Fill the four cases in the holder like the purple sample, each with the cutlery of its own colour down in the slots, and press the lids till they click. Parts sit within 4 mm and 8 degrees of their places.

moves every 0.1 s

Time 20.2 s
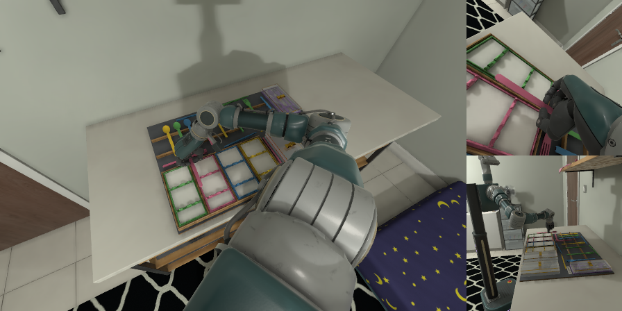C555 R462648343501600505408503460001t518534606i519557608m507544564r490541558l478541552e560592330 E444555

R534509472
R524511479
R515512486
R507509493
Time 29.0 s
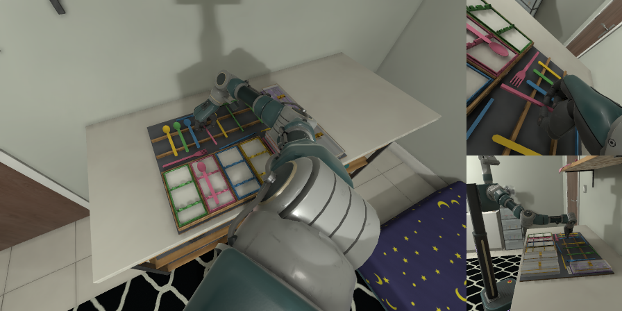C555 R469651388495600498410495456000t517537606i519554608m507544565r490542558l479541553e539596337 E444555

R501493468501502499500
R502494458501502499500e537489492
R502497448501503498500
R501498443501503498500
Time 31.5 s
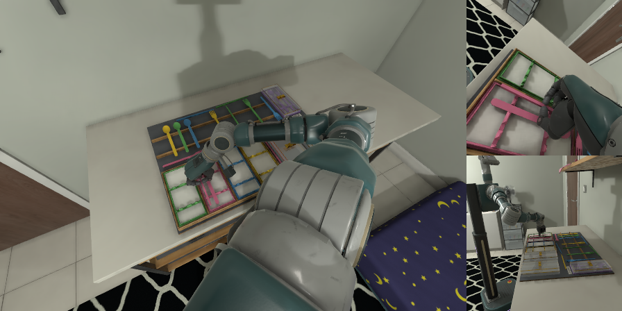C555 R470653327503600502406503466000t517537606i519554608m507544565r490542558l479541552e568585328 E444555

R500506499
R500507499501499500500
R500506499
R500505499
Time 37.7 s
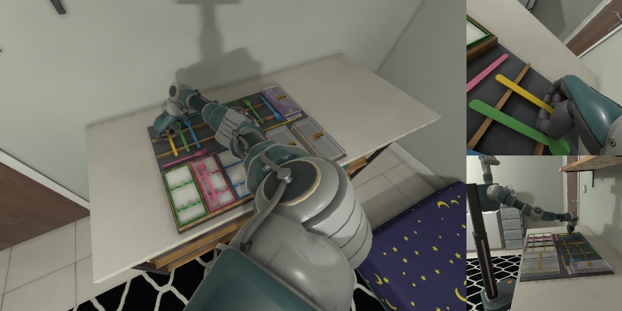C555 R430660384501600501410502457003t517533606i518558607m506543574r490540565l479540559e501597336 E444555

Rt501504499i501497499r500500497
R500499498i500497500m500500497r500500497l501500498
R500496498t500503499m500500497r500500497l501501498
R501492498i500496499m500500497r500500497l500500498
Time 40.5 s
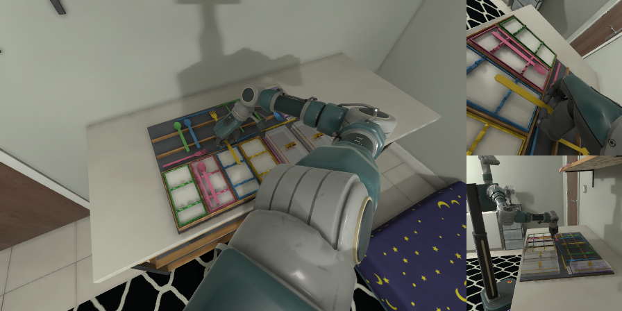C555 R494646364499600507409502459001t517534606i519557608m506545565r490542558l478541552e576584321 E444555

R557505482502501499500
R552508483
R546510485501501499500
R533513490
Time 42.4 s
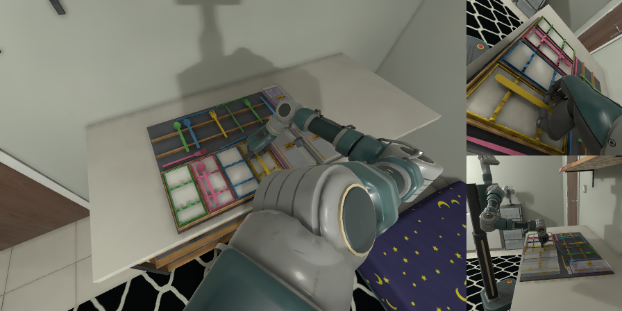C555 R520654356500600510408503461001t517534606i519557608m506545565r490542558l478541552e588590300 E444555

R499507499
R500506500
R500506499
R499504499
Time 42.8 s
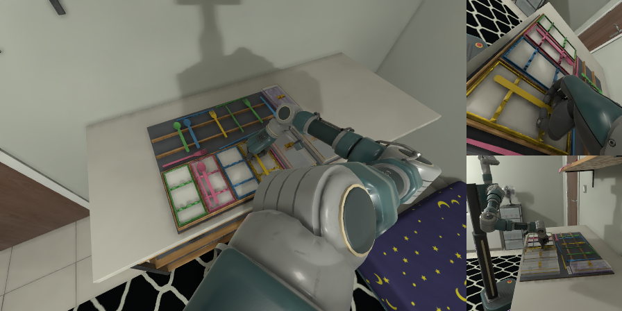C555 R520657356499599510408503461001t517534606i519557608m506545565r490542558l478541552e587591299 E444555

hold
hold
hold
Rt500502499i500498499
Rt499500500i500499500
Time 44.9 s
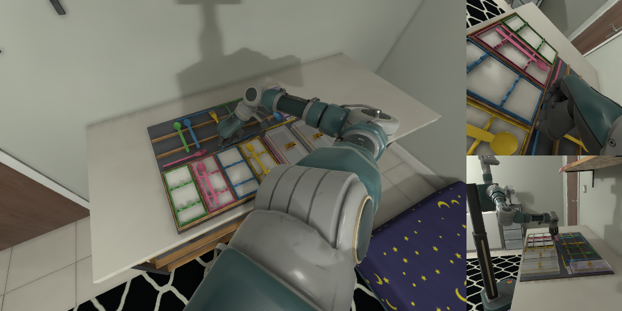C555 R492647367500600507409503459007t518531606i518563608m506543574r490542564l478539559e573583325 E444555

R462500514499499500500r500499501e469493528
R463501514r500499501e466510520
R461502515e461529511
R458503514499499501500e455537507
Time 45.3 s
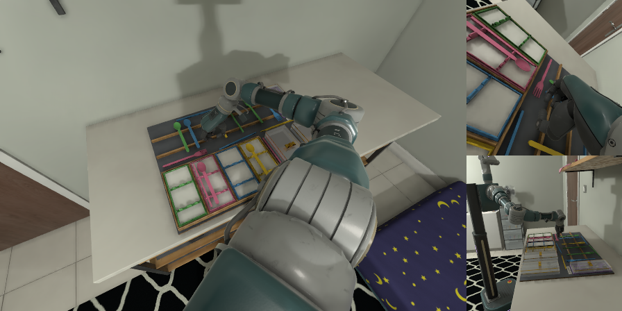C555 R477647374501600505409503459007t518531606i518563608m506543574r490541565l478539560e559588333 E444555

R454503516499499500500
R449504518499499500500
R447505519499499500500
R448505519499499500500
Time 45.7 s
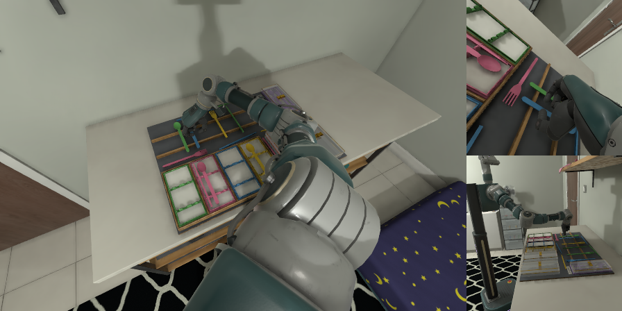C555 R458649381501600502409502458007t518531606i518563608m506543574r490541565l478539560e535598337 E444555

R455506517500499500500
R462507513500499500500
R473508509500499500500
R481507506
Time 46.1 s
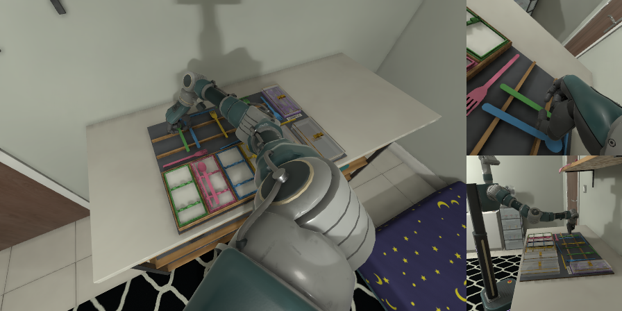C555 R442652388501600501410502456007t518531606i518563608m506543574r490541565l478539560e513597339 E444555

R491505503
hold
hold
hold
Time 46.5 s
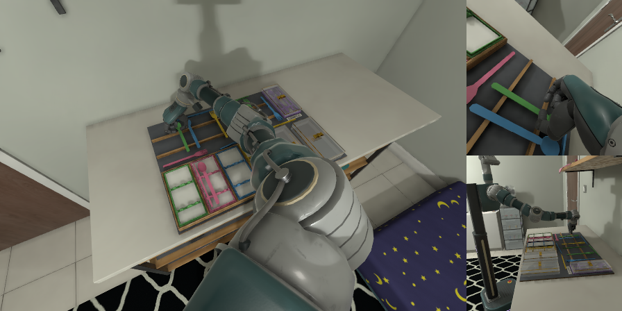C555 R440654389501600501410502456007t518531606i518563608m506543574r490541565l478539560e509596339 E444555

hold
hold
R501499498
hold
hold
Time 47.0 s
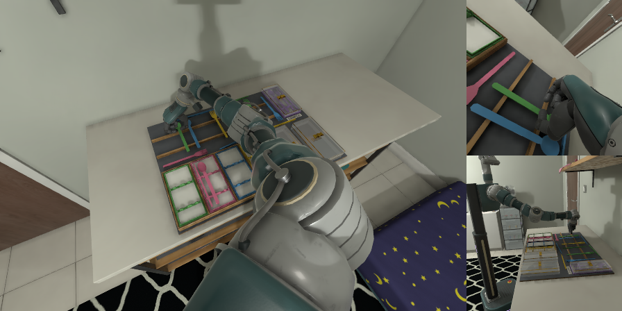C555 R440653389501600501410502456007t518531606i518563608m506543574r490541565l478539560e510596339 E444555

R501500498
hold
R501501498t500498500i500502500
R502504499
R504508500500501500500
R503513500
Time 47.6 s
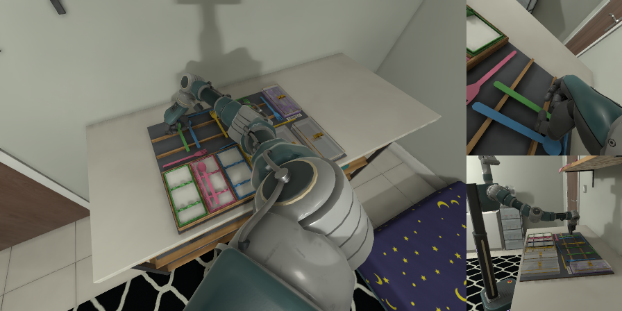C555 R441654389501600501410502456009t518529606i518564608m506544574r490541565l478539560e510596338 E444555

R501517499
R500515499
R501509499
hold
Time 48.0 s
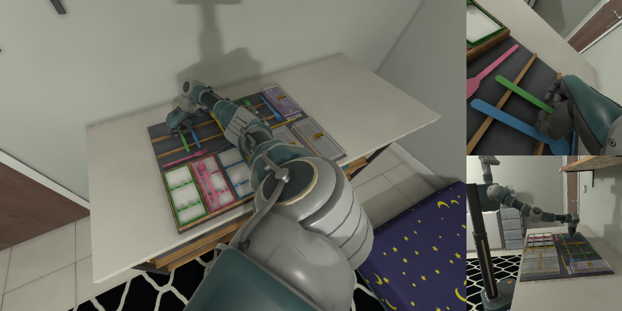C555 R441660389501600501410502457010t518529606i518565608m506544574r490541565l478539560e507597338 E444555

hold
R500500498
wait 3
Rt500505500i501495500
hold
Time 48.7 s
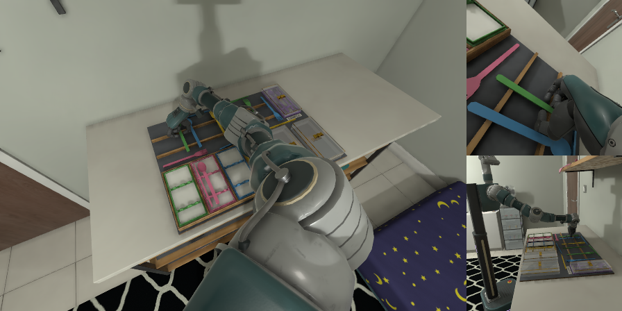C555 R441661389501600501410502457009t518529606i518564608m506544574r490541565l478539560e507597337 E444555

Ri500495500
Rt500502500i500495500
Ri500495500
Rt500498499i500499499
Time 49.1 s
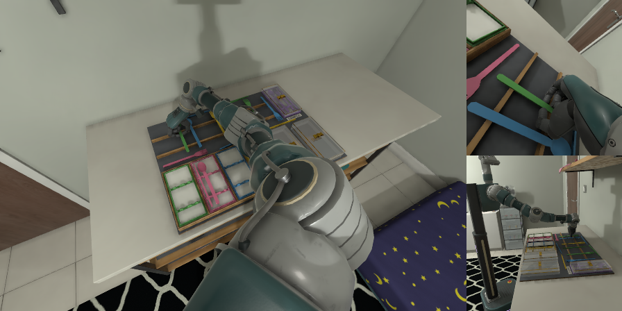C555 R441661389501600501410502457002t518534607i518558609m506544574r490541565l478539560e507597337 E444555

Rt500501498i500498497m500500498r500500498l501500498
Ri501498497m500500497r500500497
R500499498t501504499i501496499m500500497l501500497
R500497498m500500497r500500497
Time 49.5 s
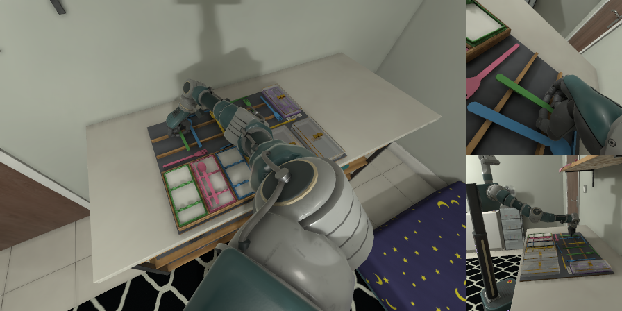C555 R441661389501600501410502457002t518534605i519557607m506544572r490541563l479539558e507597337 E444555

R501494499t500503499m500500497r500500497l501500497
R501490499t500504499m500500497
R501485499i500496498m500500497r500501497l500501498
R500480498
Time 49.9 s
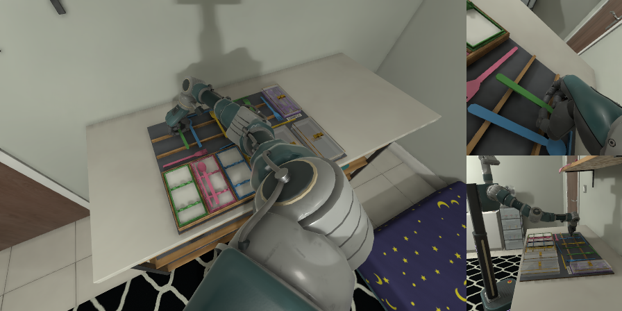C555 R441657389501600501410502457001t518534606i519557608m506544567r490541560l479539554e509597338 E444555

R501481498m500500497l500501498
hold
Rm500501498r500501499l500501499
R500500499
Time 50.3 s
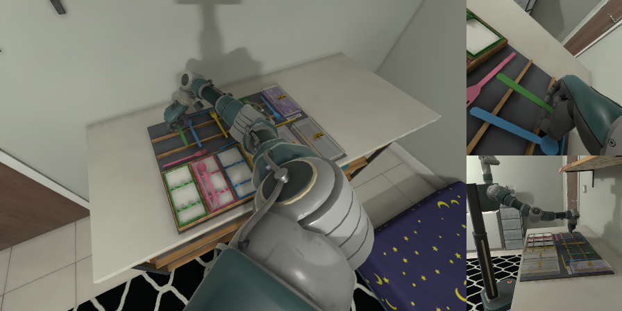C555 R441652389501600501410502457001t518534606i518557608m506544564r490542558l479541553e511596339 E444555

hold
R501497495
R502493489
R503491480501500501500
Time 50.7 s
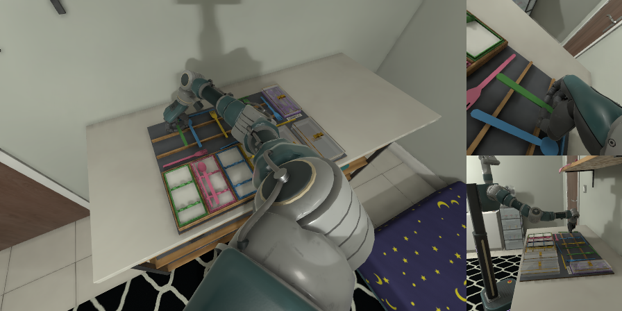C555 R441651387501600501410502457002t518534606i518557608m506545564r490542558l478541552e513597338 E444555

R505492468
R507494456501501502500e543509493
R508495448
R508497443501501502500
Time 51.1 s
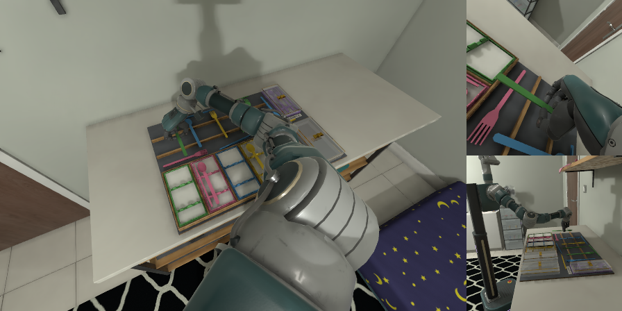C555 R443648372499600503409501458002t518534606i518557608m506545564r490542558l478541552e530601336 E444555

R507499442501501502500
R507501442501501502500
R508503442500501502500
R508505443501501502500
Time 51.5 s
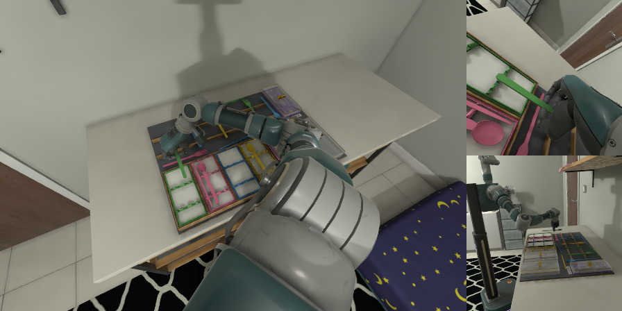C555 R446648349497600505409499459002t518534606i518557608m506545564r490542558l478541552e544602331 E444555

R508506444501500502500
R507507448501500502500
R506508454500501502500
R504510464
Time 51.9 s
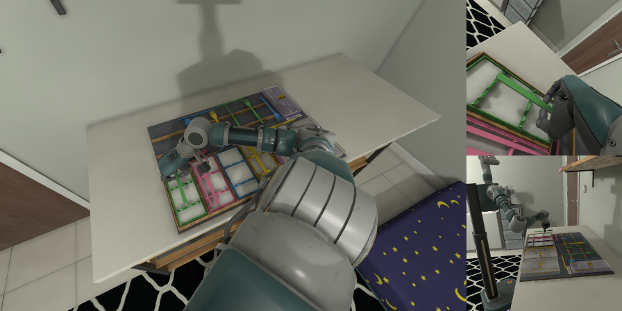C555 R449651328494600506408497460002t518534606i518557608m506545564r490542558l478541552e553603327 E444555

R503512474500500501500
R502510485
R501505493
hold
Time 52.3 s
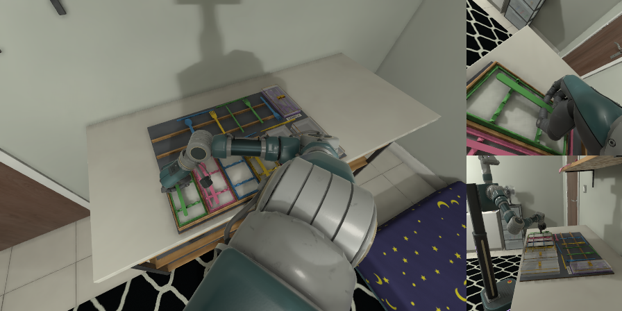C555 R450654322493600506408496460002t518534606i518557608m506545564r490542558l478541552e555605324 E444555

hold
R501504499
R501508500
R501509500
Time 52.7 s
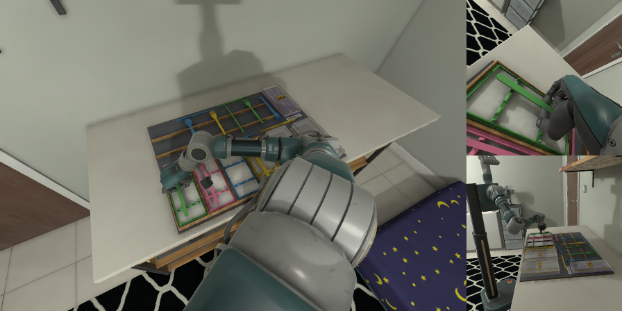C555 R450655322493600506408496460002t518534606i518557608m506545564r490542558l478541552e555605324 E444555

R500506499
R500505499
R500506499
hold
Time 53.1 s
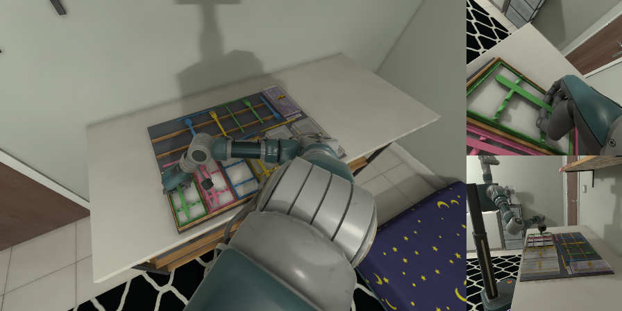C555 R450657322493600506408496460002t518534606i518557608m506545564r490542558l478541552e555606323 E444555

hold
hold
Rt501503499i501497499
Rt500501500i500499500
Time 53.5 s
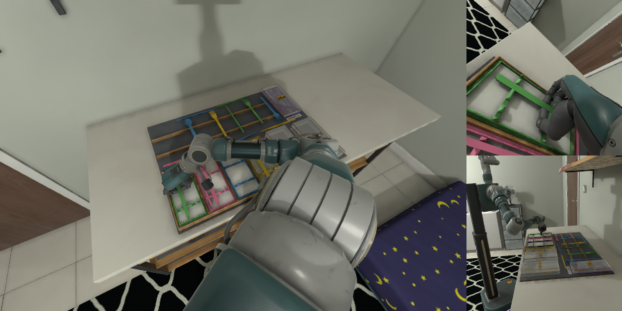C555 R450658322493600506408496460002t518534606i518557608m506545564r490542558l478541552e555606323 E444555

Rt500499500i500501500
Rt500499500
Rt500498500i500502500
Rt500497500i500503500
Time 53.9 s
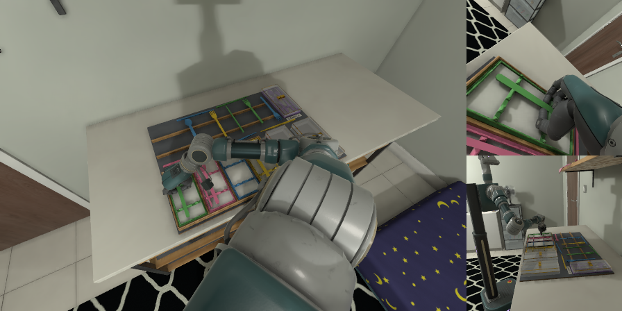C555 R450658322493600506408496460005t518532606i518559608m506545564r490542558l478541552e555606323 E444555

Rt500497500i499503500
Rt500499500i499503500
R500500499t500501500
R500494500
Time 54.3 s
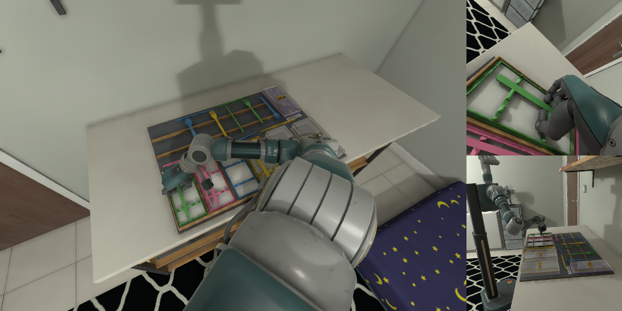C555 R450658322493600506408496460008t518530607i518562608m506545564r490542558l478541552e555606323 E444555

R500486503
R500480514i500501500m500499505r500500503l500500502
R501481526m500500506r500500504l500500503
R501485540499500499500m500500506r500499503l500500503
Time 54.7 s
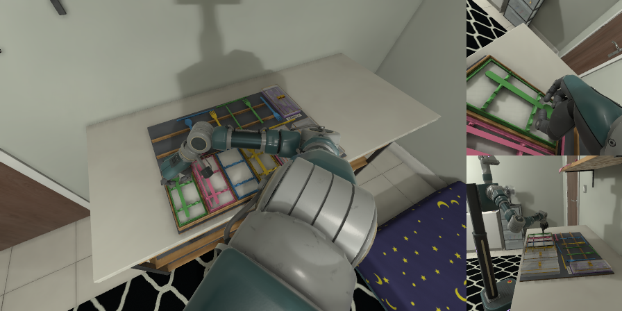C555 R450651327493600506408496460007t518531606i518563608m506544568r490542560l478541554e555602326 E444555

R501489548498499499500m500500505r500500502l501498504
R501493553498499500500m500499504r500500502
R501496554498499500500m500500502r500500502l501499503
R501499554m500500501r500500502l500500502
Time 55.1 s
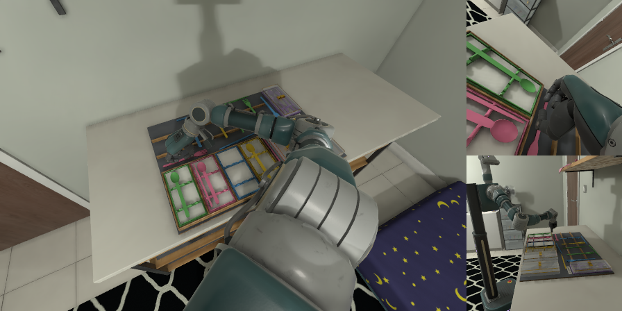C555 R450648348494600503409496459007t518531606i518563608m506543573r490542563l479539558e550599331 E444555

R501501553499499500500m500500501r500500502
R501503553499499500500
R501504553499499499500r500499501
R501506552499499499500
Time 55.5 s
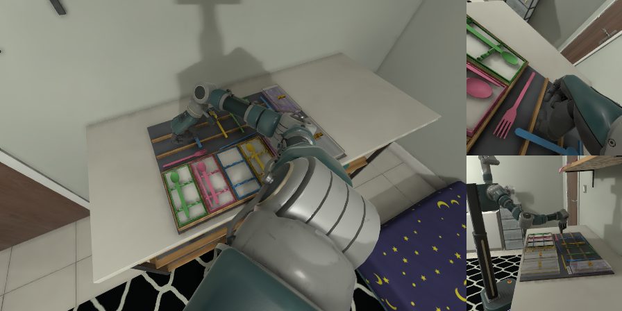C555 R451649373494600500409495458007t518531606i518563608m506543574r490541565l479539560e539600335 E444555

R501507551499499499500r500499501
R501507545
R501508538500500500500
R501508527500500500500
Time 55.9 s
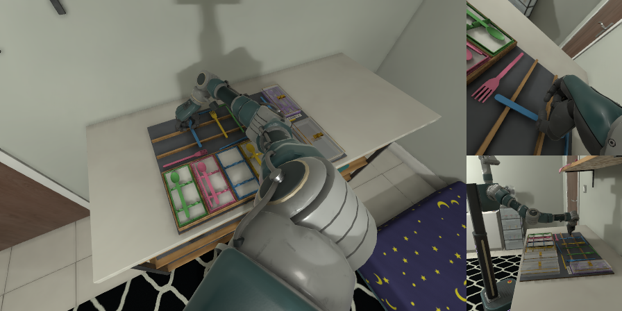C555 R451652391494600498410494457007t518531606i518563608m506543574r490540566l479539560e522597339 E444555

R501508517500500499500
R501505508
hold
hold
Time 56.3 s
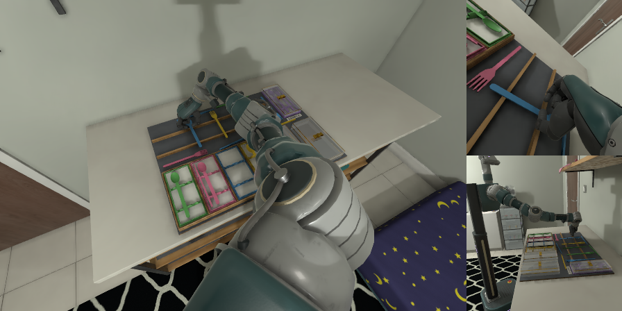C555 R452654395495600498410495457007t518531606i518563608m506543574r490540566l479539560e515594340 E444555

hold
R500500498500500500500
R501501499t500498500i500501499
R503504499500499500500
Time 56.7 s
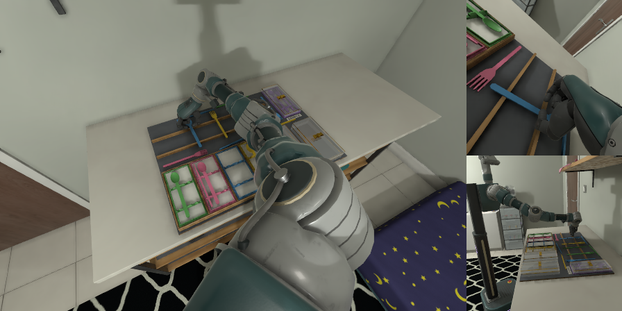C555 R452654395495600498410495457008t518530606i518564608m506543574r490540566l479539560e514594340 E444555

R505507499500498500500
R504513498
R501516498
R500515498
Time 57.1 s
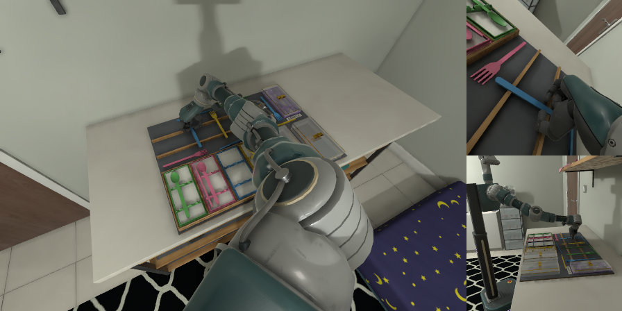C555 R453659395495600498411495456009t518529606i518564607m506543574r490540566l479539560e512594340 E444555

R500508498
R501503499
hold
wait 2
Rt500505500i500495500
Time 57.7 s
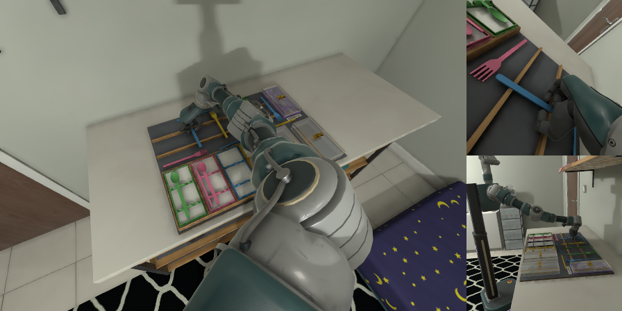C555 R453661395495600498411495456009t518529606i518564607m506543574r490540566l479539560e510594340 E444555

hold
Ri501495500
Rt500502500i501495500
Ri501495500
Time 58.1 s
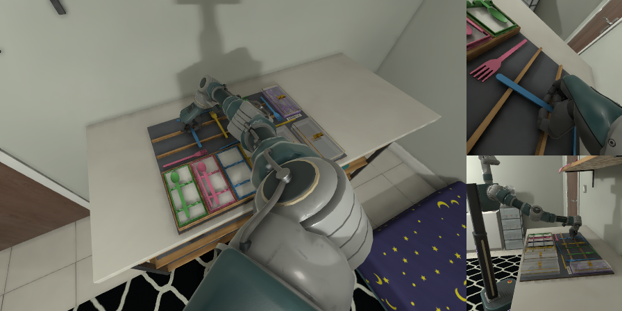C555 R453661395495600498411495456002t518534607i519559608m506543574r490540566l479539560e510594340 E444555

Rt500499499i500499499
Rt500501498i500498498m500500497r500500497l500500497
Rl501500497
R500499498t501504498i501497499m500500497r500500497
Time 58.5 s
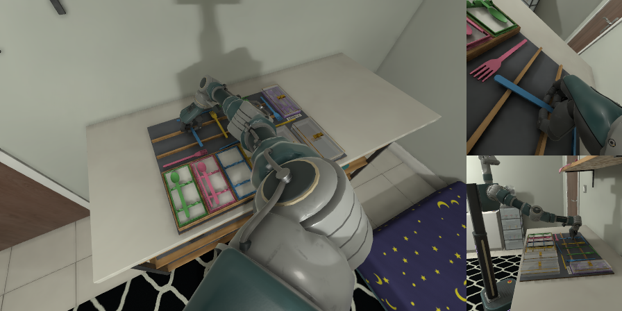C555 R453661395495600498411495456002t518534606i518557607m507543572r490540564l479539557e510594340 E444555

R500497498m500500497r500500497l501501498
R501494498i500496499m500500497l500500498
R501490497t500503499m500500497r500500497l500500498
R501485497m500500497r500500497l500500498
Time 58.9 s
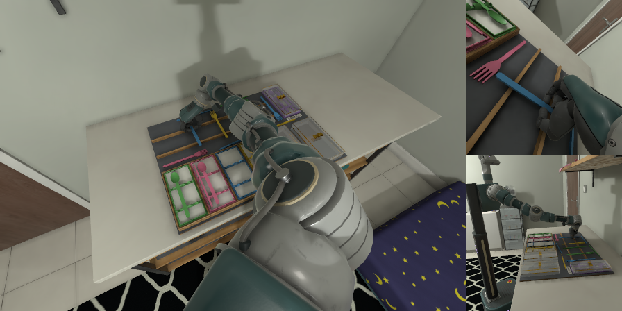C555 R453659395495600498411495456001t518534606i518557608m507544568r491540561l479540555e512594340 E444555

R500480498
R501482498i501496498m500501498r499501498l500501498
R500489498
R500497498
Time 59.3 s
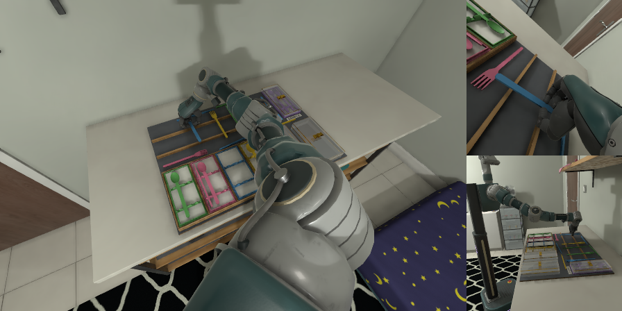C555 R453652395495600498411495456001t518534606i519557608m507544565r490541558l478541553e515594340 E444555

Rt500503499m500500499r500502499
hold
R503498496
R507493492
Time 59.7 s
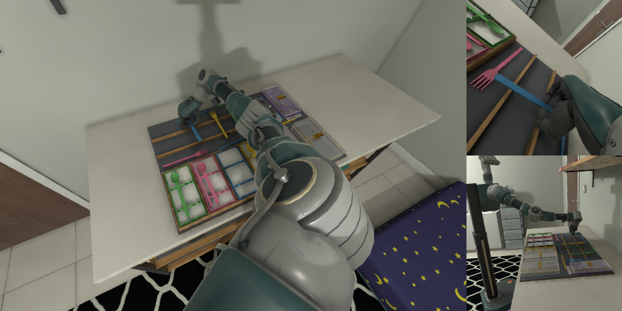C555 R453652394495600498411495455001t518534606i519557608m507544565r490542557l478541552e516594340 E444555

R514491484501501500500
R522491475
R530494467501501501500
R535496461501501501500e566495488
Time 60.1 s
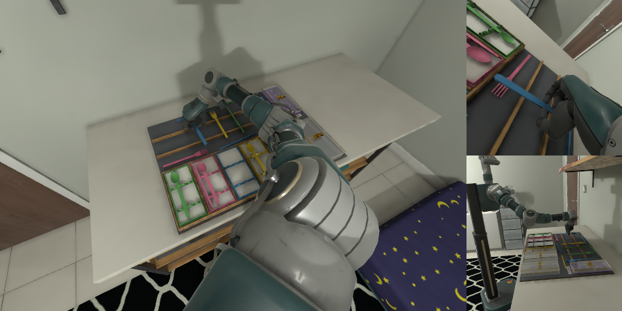C555 R461648386495600500410495456001t518534606i519557608m507544565r490543557l478541552e534597337 E444555

R536498459e565486487
R535499460501501500500e560478487
R534500462e553473487
R532502462500501500500e546479483
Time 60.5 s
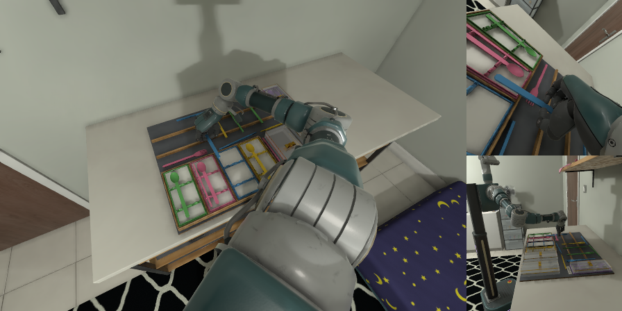C555 R474647371495600502410496457001t518534606i519557608m507544565r490543557l478541552e559589332 E444555

R531503462500501500500e540496474
R533506461501501500500e538507465
R537507460501501500500
R535508463501501500500
